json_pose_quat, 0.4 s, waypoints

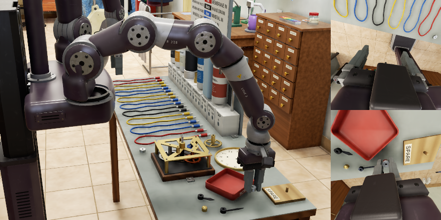R 504 -337 48, -1 1 -100, 100 -3 -1, 20. L 238 355 235, 0 -1 -100, -1 -100 1, 94. Base. Camera -47 -1241 711, 27 88 -38, 96 -29 1
{"right": {"position": [0.504, -0.337, 0.048], "rotation": [0.009, -0.716, -0.698, 0.001], "gripper": 0.020}, "left": {"position": [0.238, 0.355, 0.235], "rotation": [0.003, 1.000, -0.004, -0.002], "gripper": 0.094}, "base": [0.000, 0.000, 0.000]}

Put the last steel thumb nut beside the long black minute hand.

{"right": {"position": [0.509, -0.351, 0.014], "rotation": [0.000, -0.766, -0.643, 0.000], "gripper": 0.000}}
